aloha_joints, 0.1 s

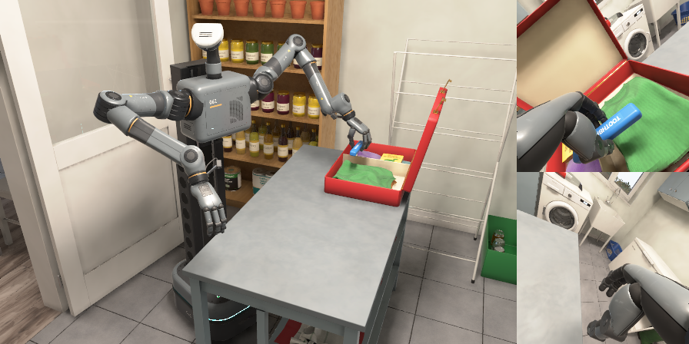R joints 75 101 -95 122 53 -42 69, 563 -384 986, 0 0 -100, 98 -19 0, 57, tips 17 10 124, 27 83 125, 6 83 125, -16 83 121. L joints 38 127 -84 126 35 -15 84, 419 522 948, 0 -1 -100, -94 -33 0, 26, tips 17 -26 123, 25 -68 125, 6 -69 124, -14 -68 121. Torso joints 674. Base. Camera 1565 -1035 1748, -69 58 -44, 65 76 -2
[0.665, 2.221, -1.471, 2.201, 0.609, -0.267, 1.474, 0.27, 0.017, -0.026, 0.123, 0.025, -0.068, 0.125, 0.006, -0.069, 0.124, -0.014, -0.068, 0.121, 1.300, 1.767, -1.658, 2.121, 0.931, -0.736, 1.209, 0.59, 0.017, 0.010, 0.124, 0.027, 0.083, 0.125, 0.006, 0.083, 0.125, -0.016, 0.083, 0.121, 0.674, 0.000, 0.000, 0.000]

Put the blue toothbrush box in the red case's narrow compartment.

[0.634, 2.233, -1.497, 2.117, 0.634, -0.180, 1.454, 0.12, 0.017, -0.037, 0.120, 0.025, -0.061, 0.124, 0.006, -0.067, 0.124, -0.014, -0.066, 0.121, 1.301, 1.767, -1.658, 2.121, 0.931, -0.737, 1.210, 0.59, 0.017, 0.010, 0.124, 0.027, 0.084, 0.125, 0.006, 0.083, 0.125, -0.016, 0.084, 0.121, 0.674, 0.000, 0.000, 0.000]
